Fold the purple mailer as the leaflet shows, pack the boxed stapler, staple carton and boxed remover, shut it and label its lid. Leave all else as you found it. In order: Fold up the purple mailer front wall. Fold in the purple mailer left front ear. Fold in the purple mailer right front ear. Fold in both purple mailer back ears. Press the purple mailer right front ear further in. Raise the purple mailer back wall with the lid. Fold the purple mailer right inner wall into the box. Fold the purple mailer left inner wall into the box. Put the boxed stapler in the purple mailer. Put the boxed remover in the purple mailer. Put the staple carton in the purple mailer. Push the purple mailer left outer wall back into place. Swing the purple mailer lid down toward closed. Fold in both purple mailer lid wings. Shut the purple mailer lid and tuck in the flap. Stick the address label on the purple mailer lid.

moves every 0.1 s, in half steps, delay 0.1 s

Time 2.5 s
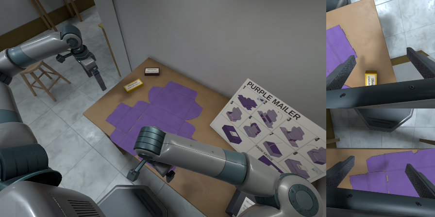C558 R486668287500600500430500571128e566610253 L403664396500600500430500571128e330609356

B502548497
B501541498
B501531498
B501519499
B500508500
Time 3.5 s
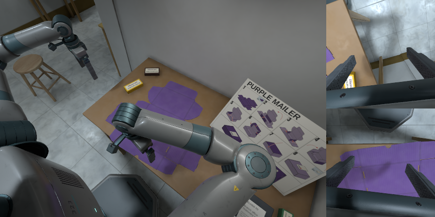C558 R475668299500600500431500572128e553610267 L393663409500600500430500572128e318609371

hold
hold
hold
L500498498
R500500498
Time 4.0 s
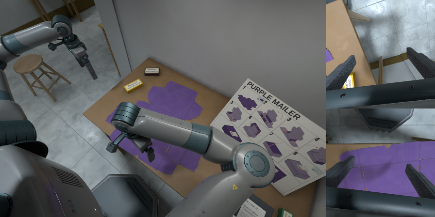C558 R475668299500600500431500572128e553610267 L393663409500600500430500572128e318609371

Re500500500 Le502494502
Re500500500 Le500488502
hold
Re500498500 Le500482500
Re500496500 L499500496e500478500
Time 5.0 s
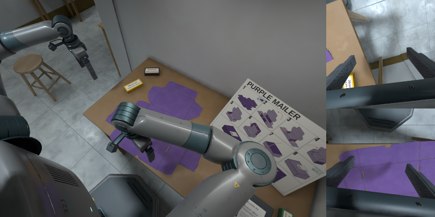C558 R475668299500600500431500572128e553608267 L393664409500600500430500572128e317602371

Re499490496 Le502458502
Re499490496 Le502454502
Re499488496 Le502450502
Re499486494 Le505448503
Re499486494 Le505446503
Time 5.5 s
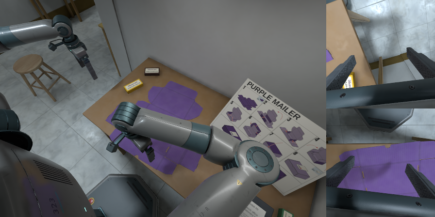C558 R475668299500600500431500572128e553605266 L393664409500600500430500572128e317593371

Re499486494 Le507446505
Re497486495 Le508448507
Re496486493 Le508450507
Re496486493 Le510448508
Re496484493 Le510446508
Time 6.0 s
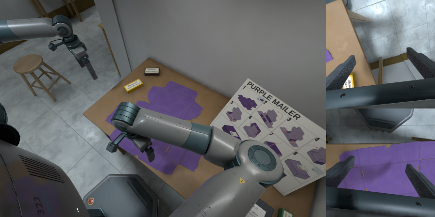C558 R475668299500600500431500572128e552602264 L393664409500600500430500572128e318582372

Re496484493 Le512446510
Re496484493 Le512448510
Re496484493 Le515450511
Re496484493 Le515450511
Re494484493 Le515452511
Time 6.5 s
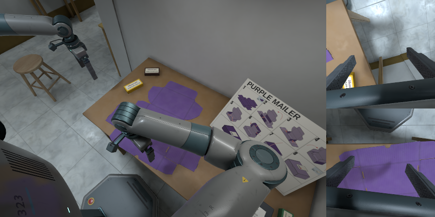C558 R475668299500600500431500572128e552599263 L393664409500600500430500572128e320572373

Re494484491 Le517450513
Re494482491 Le519446514
Re494480491 Le522444516
Re494482491 Le522446516
R499498496e494482491 Le522448516
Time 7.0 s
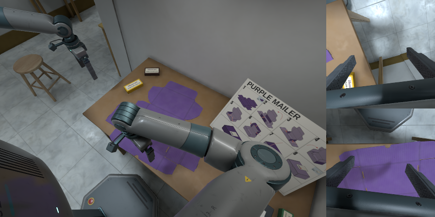C558 R475668299500600500431500572128e551596261 L393664409500600500430500572128e323562375

Re492480492 Le524450517
Re492478492 Le527446519
Re492476492 L499496496e529446518
Re492478492 Le531448518
Re492480492 Le526456517
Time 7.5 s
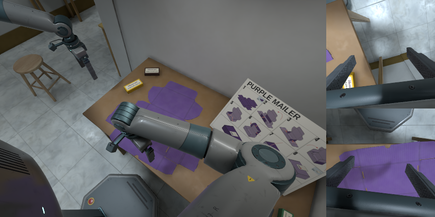C558 R475668299500600500431500572128e549591259 L393664409500600500430500572128e327551378

R500496498e494484493 Le524464515
Re495486495 Le521472512
Re495488497 Le519478510
hold
Re498492498 Le514484507
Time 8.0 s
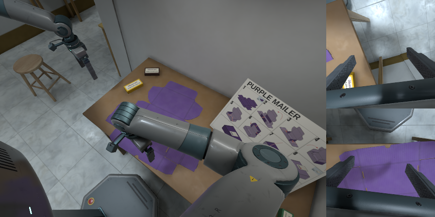C558 R475668299500600500431500572128e548589258 L393664409500600500430500572128e331545380

L502494498
hold
hold
L499496496
hold
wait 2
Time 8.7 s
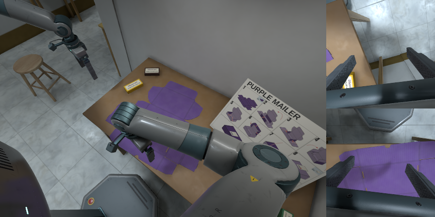C558 R475668299500600500431500572128e548588258 L393664409500600500430500572128e331544381

R517494523508494508460 L524496458500514500460
R535494550514488519460 L546498418500526500460
R550496571520484526460 L565498386500536500460
R556502578523482530460e542484438 L571500374500540500460e518540508
R556512580525482529460e532492442 L572500370500542500460e523554509
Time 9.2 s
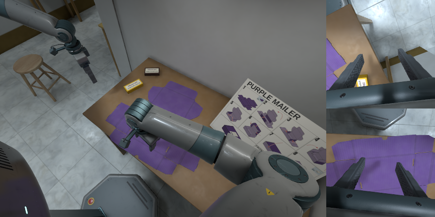C558 R481668308488599508426486566048e554586250 L401664395500600500443500582056e335545383

R554522578525482529460e523502448 L571504366500542500460
R549536575525482529464e514516452 L574506359500544498460
R548546569525482529500 L577506363500544498483
R547558564525482529500 L576508369500542498500
R541562555524484527500 L574510369500542498500
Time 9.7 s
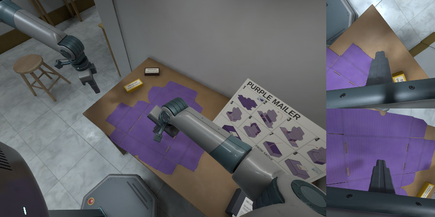C558 R491676324465592520424460551000e557589241 L416665369500600500470499595000e346554387

R528548537518488519500 L572510370500542498500
R514528519512494510500 L570512370498542500500
R506508507 L568514371498542500500e650548521
L568516371500542500500
L570518372500542498500
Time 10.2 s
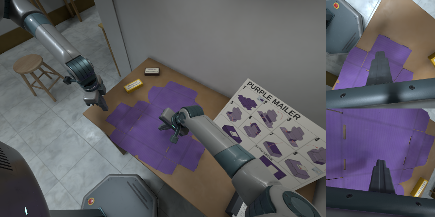C558 R495682329457586525425450544000e555594238 L432669340500600500502500600000e373564392

L570522372500542500500
L570524372500542500500e666568474
L570528372500542500500e668564463
L571532374500542498500e663564448
L569536375500540498500e656562437
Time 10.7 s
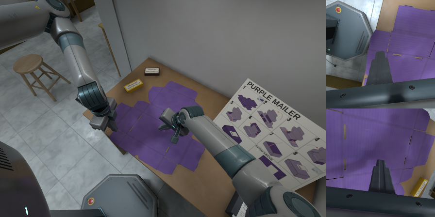C558 R495682329457586525425450544000e555594238 L445674318500600501528500596000e407578387

L567540377500540500500
L562540382498538500500
L545528415498528500500
L524514452
L508504482500508498500
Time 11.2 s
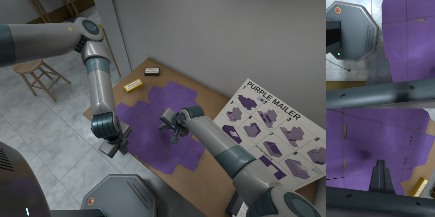C558 R496682329457586525425450544000e555594238 L456681297499600500550500587000e431588374

hold
hold
hold
hold
hold
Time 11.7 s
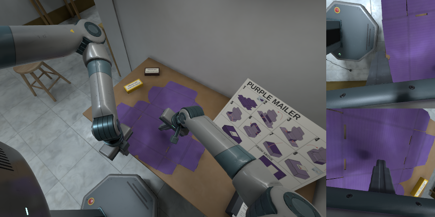C558 R495682329457586525425450544000e555594238 L457681297500600500551500586000e432588373

R497496497 L498498498
hold
hold
L498498498
R498498498
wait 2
R490542502 L500546500
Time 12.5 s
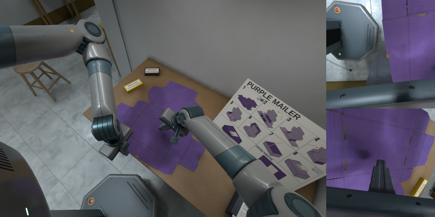C558 R495682328457586525425450544000e555594238 L456681297500600500551500586000e431588373

R485584505e463546518 L500586500e490542482
R485600505e457552520 L500598500
R491582504 L501576504
R496550501 L506544511
L507522515
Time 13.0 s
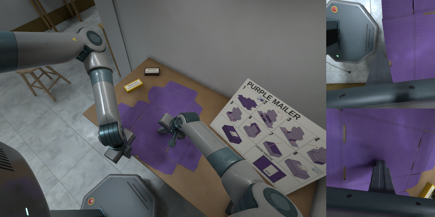C558 R493695330456586525426449544000e550601240 L457695297500600500551500586000e430595370

R497526497500502498500 L510506516
R497524497 L507498513
L507482515
L510464516502498500500
L512446520
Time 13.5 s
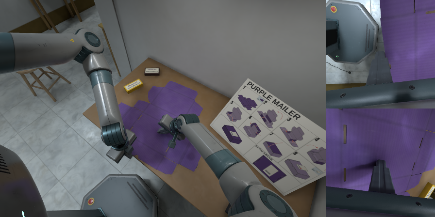C558 R493695330456586526426449543000e549602240 L457696298499600499551501586000e429594371

L513436524
L519442529
L519446529
L502464500e511480504
L483492467
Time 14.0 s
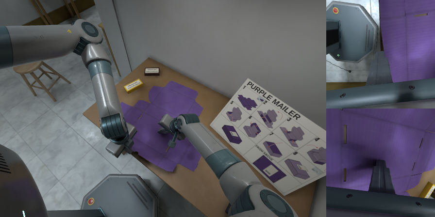C558 R494695330456586527426449543000e549602240 L459686302499600499551501586000e430587375

L476540456
L481576469
L498572498
L509542521
L515496532e499476515
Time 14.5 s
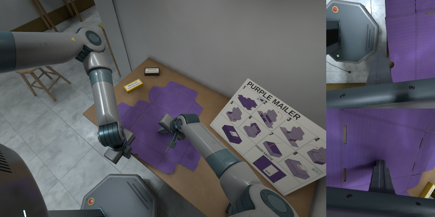C558 R494695330456586526426449544000e550601240 L457695297499600500550500586000e429595370

L517460531
L520440535
L526436544
L533442556
L540454569
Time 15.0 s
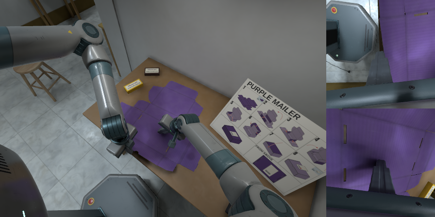C558 R494695330456586527426449543000e549602240 L460687303499600499551501586000e430585376

L546474582
L553498593e487452525
L553526593
L547544584
L537554566
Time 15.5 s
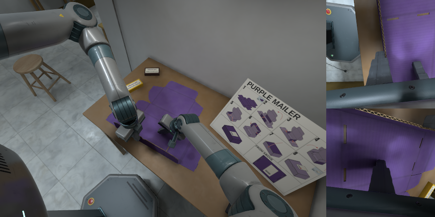C558 R494695330456586527426449544000e549601240 L470685320500600500551501586000e427577380

L524556546
L512542528
hold
hold
hold
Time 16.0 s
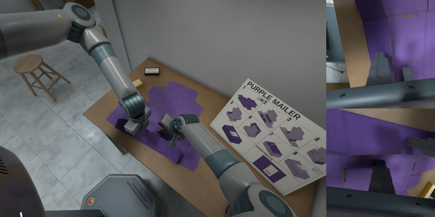C558 R494695330457586527426449543000e549602240 L473690324499600499551501586000e426578380

hold
hold
hold
hold
hold
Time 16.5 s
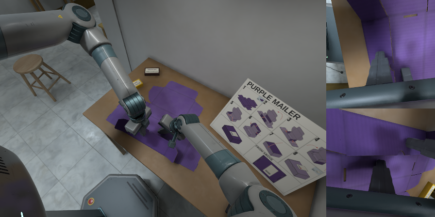C558 R494695330457586527426449543000e549602240 L473690324499600499551501586000e427579380

hold
hold
hold
hold
hold
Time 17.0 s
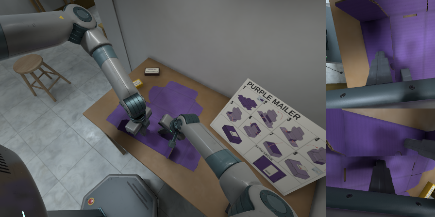C558 R494695330456586527426449544000e549602240 L473691325499600499551501586000e426579380

hold
hold
hold
L492474493502490498500
L481442478500480498500
